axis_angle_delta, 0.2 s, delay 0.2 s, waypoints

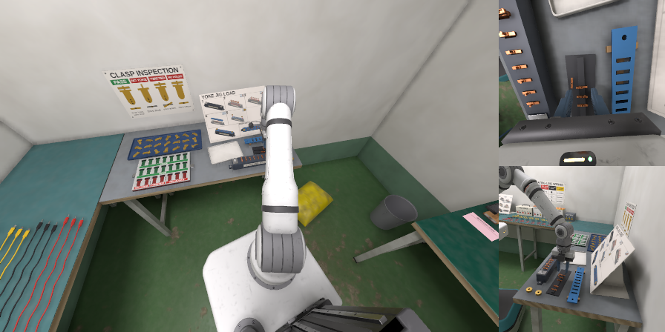R 641 -302 55, 0 2 -100, 97 -26 -1, 35. Camera -7 116 766, 57 -28 -77, -44 -90 0

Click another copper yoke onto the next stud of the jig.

position: 0.0 0.1 -0.9; rotation: -0.74 -0.64 0.21 0.4; gripper: 3.4
